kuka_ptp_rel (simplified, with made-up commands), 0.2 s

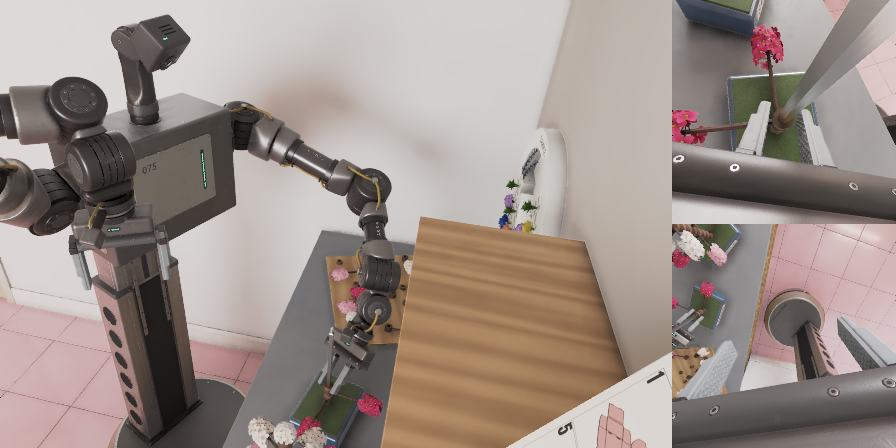R joints 154 41 -118 130 -74 47 -150, 362 -283 539, 0 0 -100, -60 -80 0, 110. L joints 71 22 -102 73 -37 20 -134, 551 43 113, -9 -66 -74, -99 13 0, 30. Torso joints 830. Base. Camera 1014 -626 1086, -48 69 -54, 80 60 5

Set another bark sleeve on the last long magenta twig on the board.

L: PTP_REL {A1 -0.03, A2 -0.01, A3 -0.02, A4 -0.05, A5 0.03, A6 0.02, A7 -0.04}
L: GRIP(35.9)
